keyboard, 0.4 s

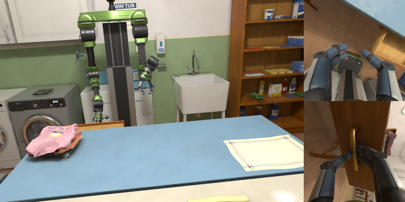R -474 704 1557, 8 32 -94, 3 -95 -32, 3, tips 0 -11 144, 12 9 146, -12 9 146. L -64 426 1530, 2 97 -25, -91 -8 -41, 31, tips 0 25 145, 12 -23 146, -12 -23 147. Base. Camera 1458, -2 31 95, 100 6 0

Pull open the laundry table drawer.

R> a1 w10 x3 L> x1
